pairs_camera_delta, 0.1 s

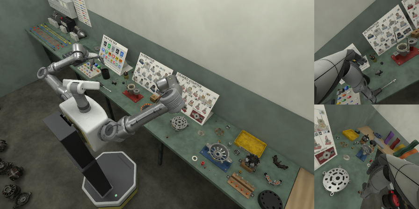R 119 45 1310, -3 68 73, 74 51 -44, 17, tips 16 28 122, 18 74 123, 7 47 81, -11 44 72. L -520 -336 1537, -1 65 76, -67 56 -49, 104, tips 9 10 133, 25 -112 135, 6 -113 135, -11 -113 131. Base. Camera 1254, 2 -65 -76

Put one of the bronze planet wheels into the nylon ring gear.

R: position x=+0 y=+0 z=+0 grip=+1 thumb thumb_x=+0 thumb_y=-1 thumb_z=+0 index index_x=+0 index_y=+0 index_z=+0 middle middle_x=+0 middle_y=+0 middle_z=-1 ring ring_x=+0 ring_y=+0 ring_z=-1 | L: position x=+0 y=+0 z=+0 | base forward=+3 left=-64 turn_left=+0.0
